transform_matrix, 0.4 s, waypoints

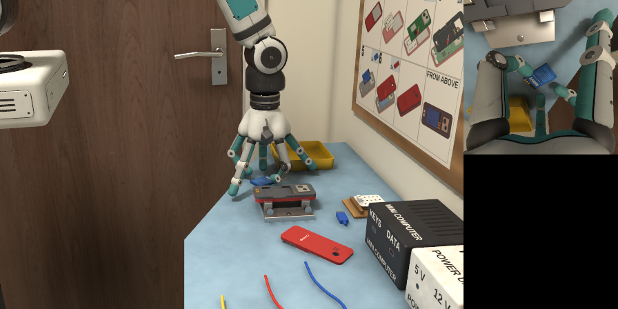R 554 1 15, 0 0 -100, -38 92 0, 49, tips 0 -33 134, 103 -34 138, 19 26 134, -19 26 134, -106 -34 136. Camera 301 -857 400, 20 91 -35, 98 -21 -1
matrix: -0.924 -0.383 0.001 0.554 -0.383 0.924 0.001 0.001 -0.001 0.001 -1.000 0.015; gripper: 0.049; thumb: 0.000 -0.033 0.134; index: 0.103 -0.034 0.138; middle: 0.019 0.026 0.134; ring: -0.019 0.026 0.134; little: -0.106 -0.034 0.136

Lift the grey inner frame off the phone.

matrix: -0.986 -0.165 -0.005 0.559 -0.165 0.986 -0.008 -0.012 0.007 -0.007 -1.000 0.053; gripper: 0.051; thumb: 0.000 -0.034 0.134; index: 0.112 -0.036 0.130; middle: 0.019 0.027 0.135; ring: -0.020 0.027 0.135; little: -0.112 -0.037 0.129
